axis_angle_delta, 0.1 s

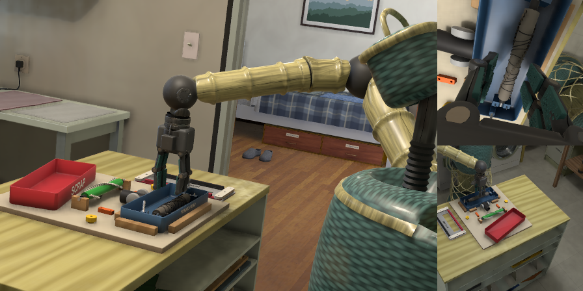R 708 6 100, 0 1 -100, -90 -43 0, 47. Camera -546 1063 575, 70 -68 -22, -67 -73 11

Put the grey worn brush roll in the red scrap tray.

position: -0.5 -0.8 -0.1; rotation: -0.53 0.84 0.06 0.5
